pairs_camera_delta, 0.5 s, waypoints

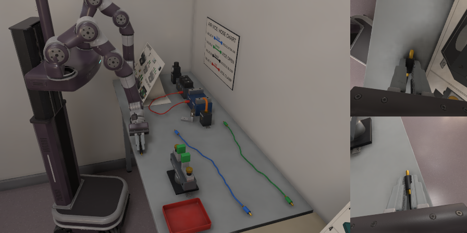R -164 153 1410, 14 93 -34, -98 10 -15, 14. L -283 -131 1874, -5 79 61, 91 -21 35, 14. Base. Camera 897, 2 -85 -53

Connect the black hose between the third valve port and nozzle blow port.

R: position x=-1 y=-43 z=-22 grip=-14 | L: position x=+1 y=-39 z=-30 grip=-14 | base forward=+0 left=+0 turn_left=+0.0
